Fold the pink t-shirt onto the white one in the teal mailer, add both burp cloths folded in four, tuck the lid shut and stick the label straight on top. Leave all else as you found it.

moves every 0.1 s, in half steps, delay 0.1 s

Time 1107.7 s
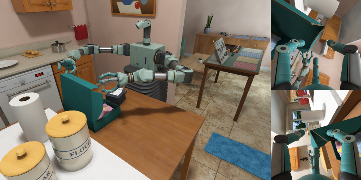C530 R377606498503521402556580519070t500457646i537521647m463522647e388600625 L450603453402509481510440420070t500543646i537479646m463478647e576604478

L527494473491500491500
L521494474489500492500e493398517
L517496471489500492500e479388521
Rm503503500 L512494465487500488500
L506494459487498487500
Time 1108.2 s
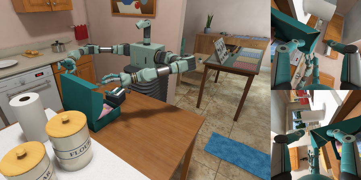C530 R377606498503522402556580519070t500457646i537521647m463522647e388600625 L455602447403514481505434425070t500543646i537479646m463478647e578585481

L498494456487498487500
Ri499501501m503502500 L488496459487498488500e446460509
L477498467488500490500e444480504
L466500477490498489500e444492499
L459500485493498490500
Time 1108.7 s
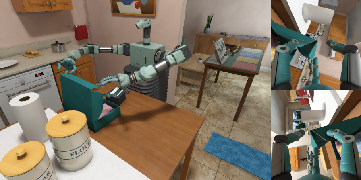C530 R377606498503521402556580519070t500457646i537522647m463521647e388600625 L453602438404520479500427431070t500543646i537479646m463478647e570571484

L456502493494498492500
Ri500501499 L457506499495500494500
L464512505496500496500
Rm503503500 L476514505
L487514506
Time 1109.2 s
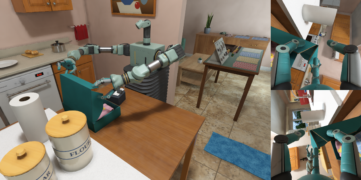C530 R377606498503521402556580519070t500457646i537522647m463521647e388600625 L444604437405524478497425434070t500543646i537479646m463478647e559569485

L497510504
hold
hold
Ri499500500
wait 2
R501498502m502504500 L501502502
R501494502 L501504502
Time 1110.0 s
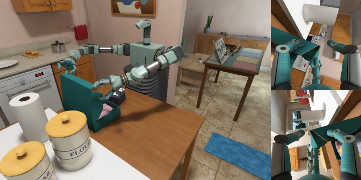C530 R377606498503521402556580519070t500457646i537522647m463521647e388600625 L443605437405524478497425434070t500543646i537479646m462479647e558571484

R497486504502502499500 L501506502m501498500
R495478503501504497500i500499500m502503500
R494478496502506495500 Lm503497500
R494482487503510492500m500498500
R496490482504512491500m498497500 Lm504495500
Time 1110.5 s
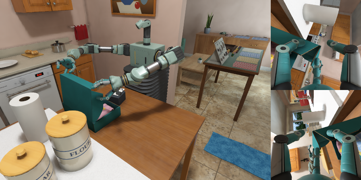C530 R376604498501522403558579519070t500457646i537521647m465525647e389598625 L443606437405523478497425434070t500543646i537479646m460482646e559572484

R499496480504514489500m498497500 Lm505495500
R500506487 Lm505494500
R503514492
R503518496 Lm506493500
R502516499 Lm507493500
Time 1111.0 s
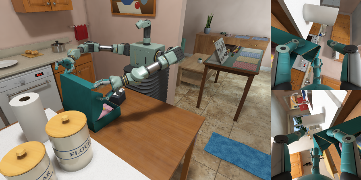C530 R375605495496524403564576516070t500457646i537521647m463522647e390593622 L443606437405523478497425434070t500543646i537479646m460481646e559572484

R503510501 Lm507492500
Lm507492500
hold
Rm502501500
Rm502502500 Lm506494500
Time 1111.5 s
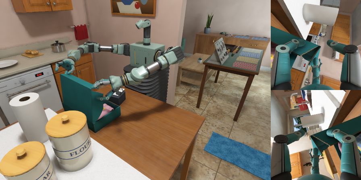C530 R375606495496524403564575516070t500457646i537521647m461521647e390594622 L443606437405523478497425434070t500543646i537479646m463478647e559572484

hold
R503500501499502498500m503502500
R503500501500502496500 L499504503504500498500
R504502500500502491500 L499506503509498500500
R506502499499500485500 L498506505515498504500m505495500
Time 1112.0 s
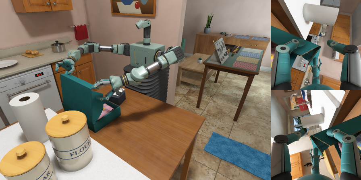C530 R375607495495524403565574515070t500457646i537521647m462521647e390594622 L443606437405524478497426433070t500543646i537479646m463478647e559572484

R508502498499500480500 L497506508518498504500
R512502496498500479500i500501500 L494504510521500505500i500499501m504496500
R514500493498500479500 L490504512519500506500
R517500489496500484500i499502500 L485502514516502505500m503497500
R519500488496496488500i499503500 L484502517509504504500i499498500m502497500e484516495
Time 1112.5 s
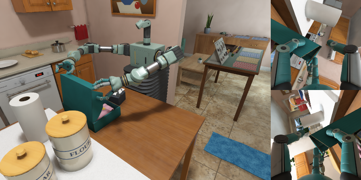C530 R376607494499523403575565515070t500457646i538519646m464522647e389596621 L442606438405523480500435424069t500543646i539480647m465477647e558572484

R523500488496494496500i498504500 L486502521504508503500i498497500e488518495
R523502493496490502500 L491504522497510504500i497496500m501498500e495520494
R527504500496488506500i498505501 L499506525494512501500i497495500e499516494
R526504507497488508500m500501500 L504508527491512500500m500498500e504514494
R525506514497488508500i498506501 L509508527491512500500i496494501e506512495
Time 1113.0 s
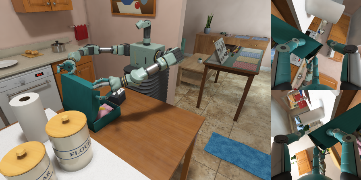C530 R380608493504521402574565517070t500457646i538519646m463521647e389600620 L441607442403521485497435424069t500543646i539481646m464478647e558574483

R522508518497490508500i497506501 L509508527491510500500i496493501e507510496
R521508519497490508500 L510510524492510502500m501498500e507510496
R518508518499492507500 L509508522494508501500i495493500m501498500e507510496
R514506515498494505500i496503500m501502500 L507508519496506500500
R511504513 L505506515m501499500
